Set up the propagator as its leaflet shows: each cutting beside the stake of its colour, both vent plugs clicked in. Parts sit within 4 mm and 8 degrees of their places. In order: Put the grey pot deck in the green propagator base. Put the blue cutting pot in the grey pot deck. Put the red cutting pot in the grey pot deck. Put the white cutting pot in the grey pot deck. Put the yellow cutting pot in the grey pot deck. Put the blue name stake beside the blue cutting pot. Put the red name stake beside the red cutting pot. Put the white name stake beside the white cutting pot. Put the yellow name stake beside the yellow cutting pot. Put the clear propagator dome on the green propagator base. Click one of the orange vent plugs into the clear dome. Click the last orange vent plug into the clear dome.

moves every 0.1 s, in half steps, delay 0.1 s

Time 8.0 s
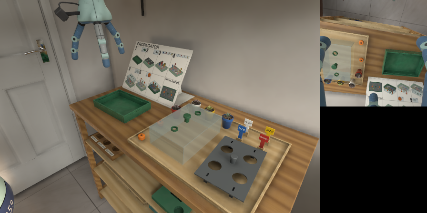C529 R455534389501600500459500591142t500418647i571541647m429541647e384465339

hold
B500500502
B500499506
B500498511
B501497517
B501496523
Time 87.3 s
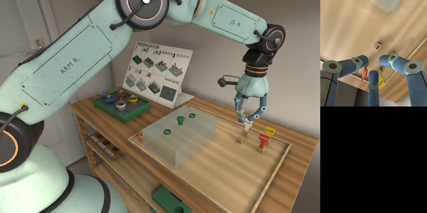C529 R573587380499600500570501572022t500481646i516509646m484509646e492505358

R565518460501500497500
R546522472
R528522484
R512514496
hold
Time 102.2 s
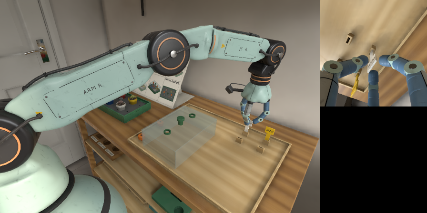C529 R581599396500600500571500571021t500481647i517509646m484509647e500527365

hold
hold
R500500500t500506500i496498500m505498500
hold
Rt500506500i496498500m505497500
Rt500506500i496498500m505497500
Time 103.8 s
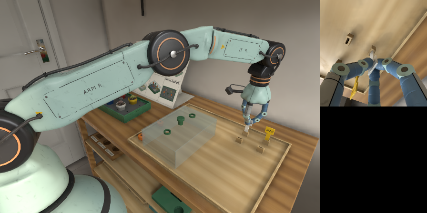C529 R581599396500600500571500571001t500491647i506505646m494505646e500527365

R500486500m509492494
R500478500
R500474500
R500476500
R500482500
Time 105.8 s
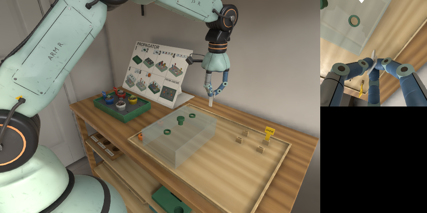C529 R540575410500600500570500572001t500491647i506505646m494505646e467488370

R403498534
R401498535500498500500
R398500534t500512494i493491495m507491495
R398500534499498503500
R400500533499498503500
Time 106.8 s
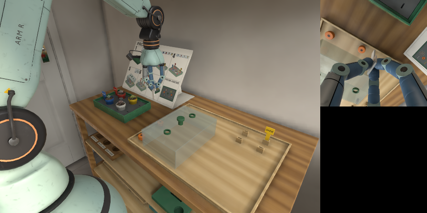C529 R485575429500600499568501573001t500490647i506504646m494504646e434474371

R404518531500498500500
R408532531
R418546528
R437558521t500513493i494491494m506491495
R460560514
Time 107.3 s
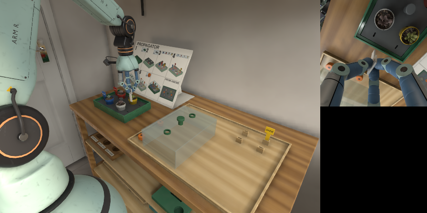C529 R462585437501600498567501574001t500490647i506504646m494504646e425476374

R479552506
R492538502
R498520501
hold
hold
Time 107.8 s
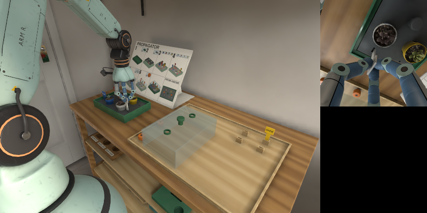C529 R459594438500600499567501574001t500490647i507504646m494504646e426478378

hold
R501502497i495491495m505491495
R500506496
R498506496
R499506498
R500508500
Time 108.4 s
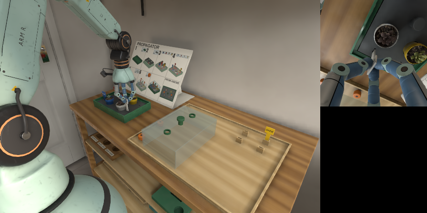C529 R459595437500600499567501574001t500490647i507504646m494504646e426478378

R500510500
R501516502496500502500
R502520504495500503500
R502520504496500505500
R502516504497498504500
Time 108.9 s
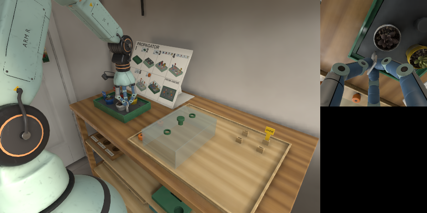C529 R459599438498600496567504574001t500490647i507504646m494504646e427480381

R503508501498498501500
hold
R500500500
hold
Rt500510495i496494497m504494497
Rt500504498i499498499m501498499
Rt500499500i501500500m499500500
Rt500497500i503501500m497501500
R500500500t500495500i505502500m495502500
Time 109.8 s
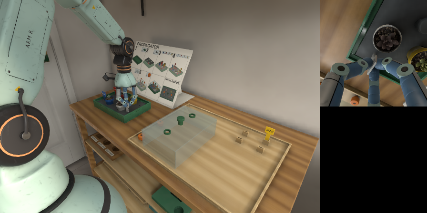C529 R459601438497600495567505574003t500489647i507505646m493505646e428482383

Rt500494499i507503500m493503500
hold
Rt500498500m497502501
hold
Rt500501500
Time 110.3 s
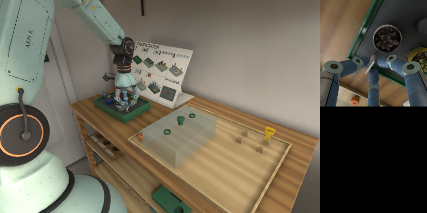C529 R459601438497600495567505574017t500483647i515508646m486509647e428482383

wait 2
R500476500t500498500i502501500m498501500
R505452497
R531442486m498501500
R558442477
R578456469499502498500
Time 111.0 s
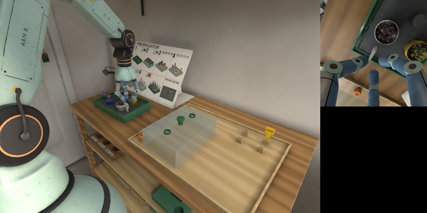C529 R464590436498600496567505574021t500481647i516509646m484510647e429478377

R592474464501502497500
R595486463
R597492462501500497500
R597498462502500495500
R595500461502502495500
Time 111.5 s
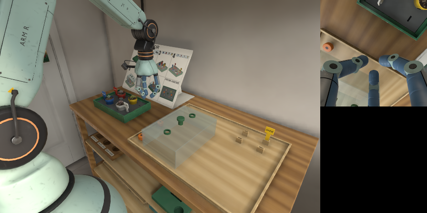C529 R489585426499600497567503574022t500481647i516509646m484510647e439477374

R597500462502502495500
R595500463
R595500463502500495500
R596502460502502495500
R595500461502502495500
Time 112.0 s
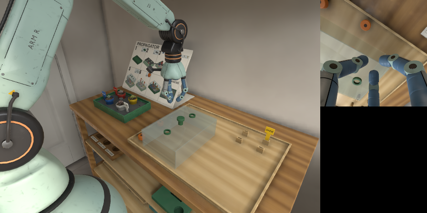C529 R516584415503600499568499573022t500481647i516509646m484510647e453481372

R595500463502500495500
R597500462502500495500
R595502461502502495500
R596502460504502494500
R597500462
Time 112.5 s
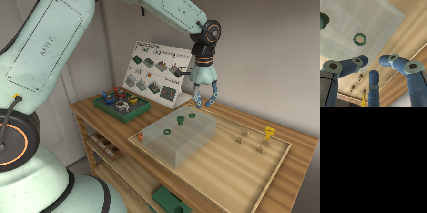C529 R540585405506600500569496573022t500481647i516509646m484510647e466486369

R597500462503502496500
R595502463502502495500
R595502461502500495500
R595502461502500495500
R597506462
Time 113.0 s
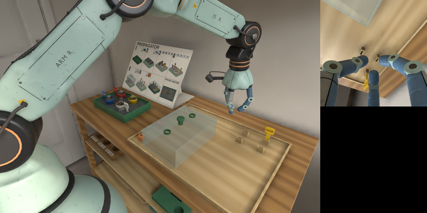C529 R566585394509600502569492572022t500481647i516509646m484510647e483498364

R594510463503502496500
R582514467
R570518474501500497500
R549522482
R527522491501500497500
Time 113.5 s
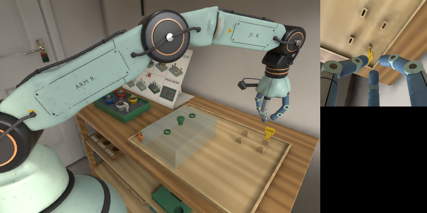C529 R590588384511599503570490571022t500481647i516509646m484510647e500520357

R512514496
hold
hold
hold
hold
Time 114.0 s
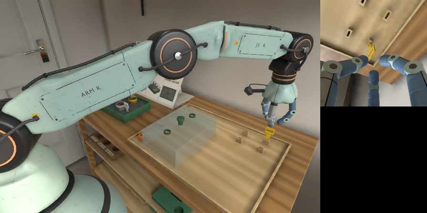C529 R594591383512599504569489571022t500481647i516509646m484510647e503526356

hold
hold
R501498502
hold
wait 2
R498512501
